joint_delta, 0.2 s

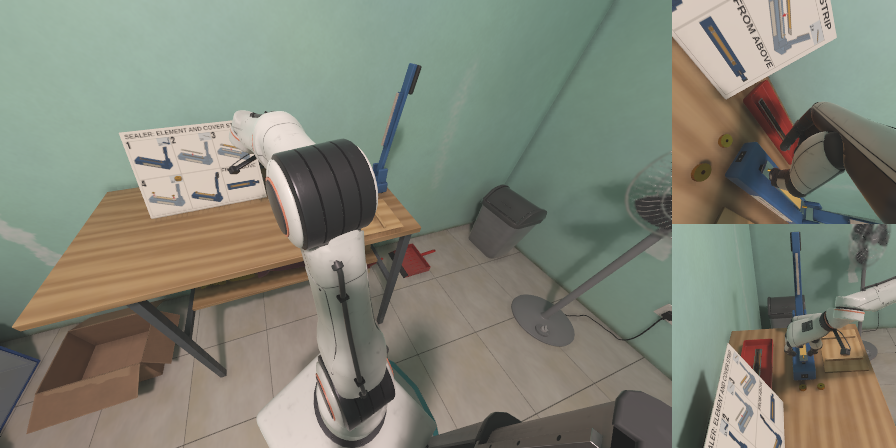R joints 14 11 95 -61 54 12, 635 -289 121, -19 -47 -86, 90 -44 4, 22, tips 21 36 176, 22 96 178, 9 62 106, -14 56 94, -30 55 84. Torso joints 344. Base. Camera 2 100 566, 54 -49 -68, -68 -73 0

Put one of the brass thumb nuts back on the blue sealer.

R423543487355588563499t500500500i500501500m500500500r500500500l501500500 B500500500
